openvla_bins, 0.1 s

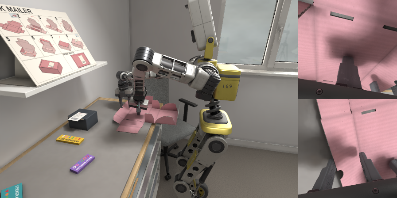R -159 45 1221, 7 93 35, 97 1 -22, 47. L -67 92 1162, -6 67 74, -98 -19 10, 0. Base. Camera 543, 1 -93 -37

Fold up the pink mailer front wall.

130 124 127 128 128 128 105 128 128 128 128 128 128 1 128 128 128
